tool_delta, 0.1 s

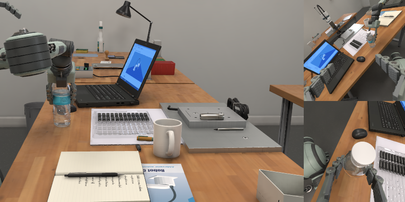R -295 315 1344, -14 77 62, 98 0 22, 55. L -537 72 1563, 82 53 -22, -41 27 -87, 116. Camera 1170, 1 23 97, 100 -3 0

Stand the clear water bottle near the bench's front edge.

R499500501500500500532 L500500500
